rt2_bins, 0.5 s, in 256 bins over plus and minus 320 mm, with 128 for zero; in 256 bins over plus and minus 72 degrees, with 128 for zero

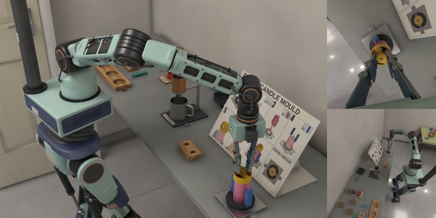R 259 -590 160, 1 1 -100, 88 -47 1, 24. Base. Camera -646 -1303 1078, 54 66 -53, 77 -64 -2

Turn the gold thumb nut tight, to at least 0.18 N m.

0 128 128 128 129 129 28 230 128 128 128
